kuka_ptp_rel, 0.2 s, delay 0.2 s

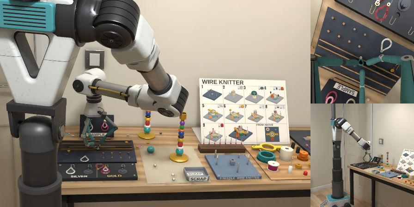R joints 41 26 -76 104 45 -93 -29, 459 -42 16, 0 -5 -100, -20 98 -4, 25, tips 0 -19 167, 16 9 167, -16 9 167. Torso joints 521. Base. Camera -911 -409 720, 94 9 -33, 12 -99 7

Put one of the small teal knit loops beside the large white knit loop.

PTP_REL {A1 0.01, A2 -0.12, A3 -0.01, A4 -0.25, A5 -0.02, A6 0.10, A7 -0.08}
GRIP(25.1)
